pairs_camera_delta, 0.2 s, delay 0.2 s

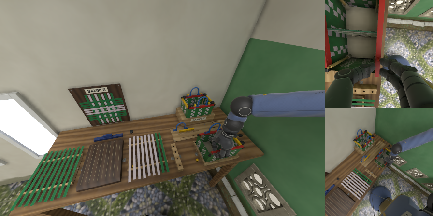R 343 278 686, 0 78 63, 22 61 -76, 7, tips 0 -19 176, 15 11 178, -15 10 178. Base. Camera 828, -1 -76 -64

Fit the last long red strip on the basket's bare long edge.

position x=+2 y=+4 z=+4 rotation rx=-2.4 ry=+0.9 rz=-1.1 grip=-7 thumb thumb_x=+0 thumb_y=+15 thumb_z=-6 index index_x=+0 index_y=-14 index_z=-6 middle middle_x=+0 middle_y=-14 middle_z=-6
